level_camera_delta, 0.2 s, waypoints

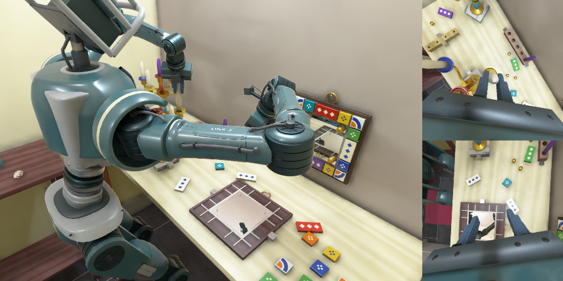R 122 465 761, -36 90 23, 54 0 84, 61. L -126 406 1030, -2 92 38, 100 4 -5, 18. Base. Camera 707, 1 53 85, 100 -1 0

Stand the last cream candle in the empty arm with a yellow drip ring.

R500500500 L500509500500500500495
